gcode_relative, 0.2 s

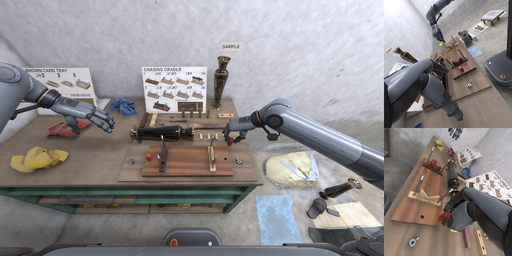R 484 -181 141, 2 1 -100, 37 93 2, 13, tips 17 33 124, 25 63 124, 6 63 125, -14 43 56. L 458 377 236, -1 -1 -100, -17 99 -1, 96, tips 17 13 122, 29 -106 123, 6 -107 125, -18 -107 121. Base. Head 0 47. Camera 130 0 600, 68 0 -73, 0 -100 0

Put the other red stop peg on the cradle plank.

T1 G91 G1 X-29.6 Y7.8 Z-9.4 A0.1 B0.0 C4.8 S0.0
